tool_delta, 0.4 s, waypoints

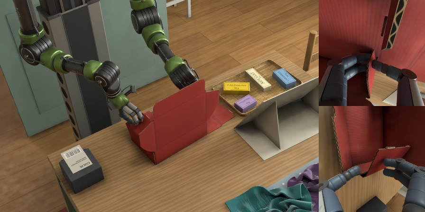R -169 1205 1201, 54 74 -40, 47 -65 -59, 47, tips 0 -33 130, 12 31 132, -12 30 130. L 56 1268 1252, -6 97 -25, 78 20 59, 0, tips 0 6 126, 12 -9 130, -12 -6 129. Base. Camera 1293, -5 68 73, 100 7 0

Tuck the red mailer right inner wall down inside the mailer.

R494501485521493521501t500499500i500501499m500502501 L505501507500501501500t500483487i500517490m500514492 B500501500
